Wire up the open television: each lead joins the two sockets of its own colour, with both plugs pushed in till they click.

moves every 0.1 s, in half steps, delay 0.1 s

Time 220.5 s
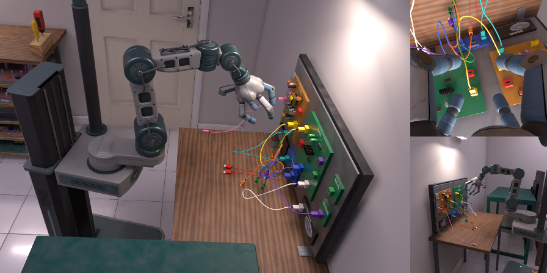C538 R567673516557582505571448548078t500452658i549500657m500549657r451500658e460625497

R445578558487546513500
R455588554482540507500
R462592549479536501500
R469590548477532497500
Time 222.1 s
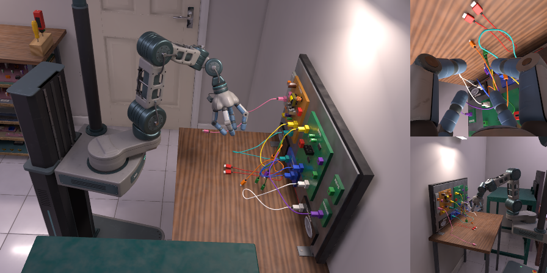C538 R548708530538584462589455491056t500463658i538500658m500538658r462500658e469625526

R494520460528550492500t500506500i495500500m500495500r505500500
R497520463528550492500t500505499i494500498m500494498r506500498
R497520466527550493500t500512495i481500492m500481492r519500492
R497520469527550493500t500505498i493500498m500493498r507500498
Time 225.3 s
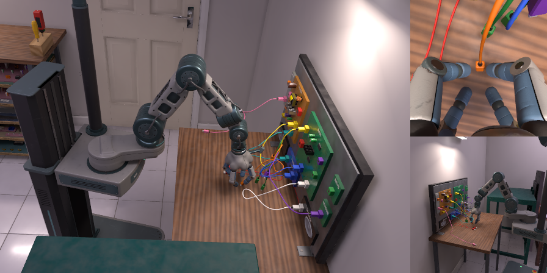C538 R561754506517599501450510414039t500471657i529500658m500529658r471500658e502635508

R504512499
R503506500
hold
hold
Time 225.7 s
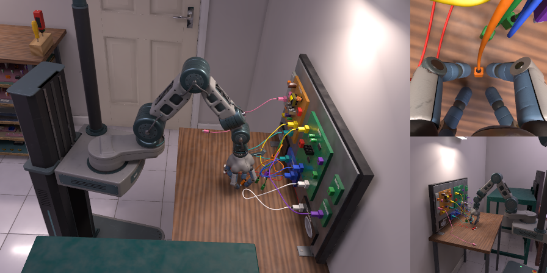C538 R562756506516599501450509414039t500471657i529500658m500529658r471500658e505637508

hold
Rt500504500i495500500m500495500r505500500
R499500499
Rt500505500i495500500m500495500r505500500
Rt500505500i495500500m500495500r505500500
Rt500505500i495500500m500495500r505500500
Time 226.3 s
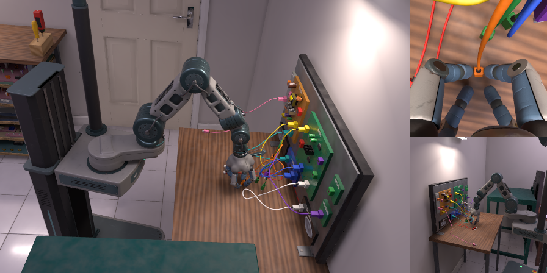C538 R562756506516599501450509414031t500475657i525500658m500525658r475500658e505637508

Rt500503499i494500498m500495498r506500498
Rt500512494i481500490m500481490r519500490
Rt500519489i470500482m500471482r529500482
Ri473500483r524500484
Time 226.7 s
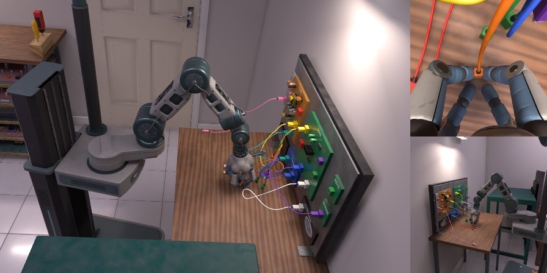C538 R562756506516599501450509414019t500479657i520500657m500517655r483500655e505637508

Ri473500484m500483489r517500489
Rt500517491i473500483m500483489r517500489
Rm500482488r518500488
Rt500518490
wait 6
Rt500526484i462499471m500472478r528500478
Rt500529481i458499466m500468473r531500473
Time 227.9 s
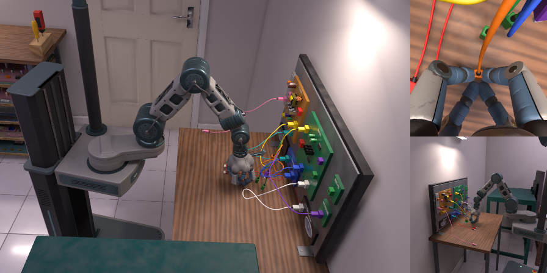C538 R562756506516599501450509414009t500481655i518500656m500509651r491500651e505637508

Rr531500473
hold
Rt500528482
Ri459499467m500469474
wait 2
Rt500526485m500511507r488500507
hold
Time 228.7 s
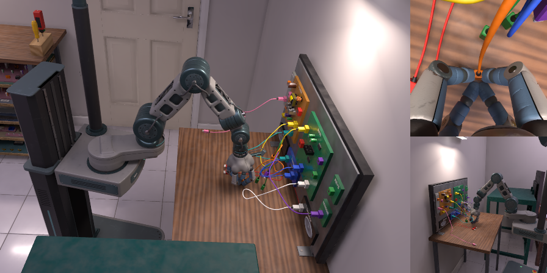C538 R562756506516599501450509414008t500481655i517500656m500509651r492500651e505637508

Rr489500506
Rm500506502
hold
hold
hold
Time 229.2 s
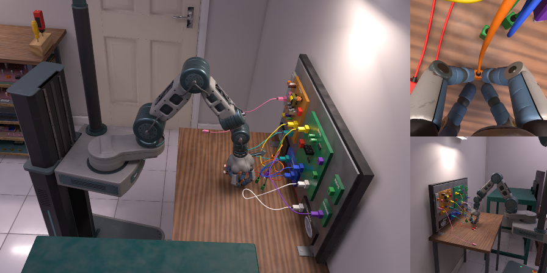C538 R562756506516599501450509414019t500481656i517500656m500519657r481500658e505637508

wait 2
R492482500500498500500
R482462499500494503500
R475450497501492504500
R472446497503492506500
